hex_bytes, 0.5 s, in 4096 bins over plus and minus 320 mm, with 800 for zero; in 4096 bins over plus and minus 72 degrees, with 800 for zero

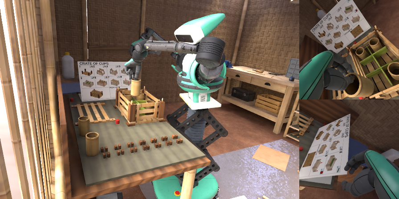R -103 178 1604, 0 100 0, -99 0 -14, 24, tips 15 27 124, 24 67 125, 6 66 126, -10 40 66, -21 39 60. L -65 253 1057, -1 100 1, 46 1 -89, 0, tips 16 -44 123, 22 -56 123, 3 -56 126, -10 -40 66, -21 -39 59. Base. Camera 512, 2 32 95, 100 -8 0

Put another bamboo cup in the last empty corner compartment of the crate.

800800800800800800C0680080080080080080080080080080080080080080080088A7799CC800801849FFF800800800800800800800800800800800800800800800800800800
